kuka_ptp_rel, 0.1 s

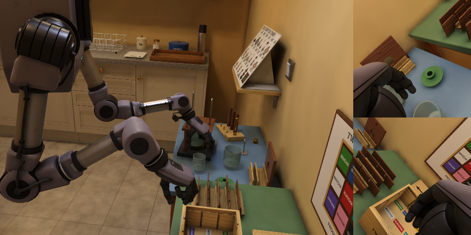R joints -20 3 139 0 -80 0, 346 -286 252, 3 -5 -100, 100 2 2, 24, tips 15 27 125, 22 66 125, 5 66 125, -11 40 66, -27 38 60. L joints 13 -1 86 19 -67 -34, 543 206 129, 0 -1 -100, -85 52 -1, 71, tips 15 -4 125, 24 -90 125, 5 -90 125, -11 -40 66, -27 -38 59. Torso joints 631. Base. Camera 192 -938 792, 19 90 -40, 98 -19 5

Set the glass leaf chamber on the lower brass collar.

R: PTP_REL {A1 0.01, A2 -0.09, A3 -0.01, A4 -0.04, A5 0.00, A6 -0.06}
R: GRIP(23.4)
L: PTP_REL {A1 0.08, A2 -0.08, A3 -0.23, A4 -0.08, A5 0.14, A6 -0.04}
L: GRIP(70.7)
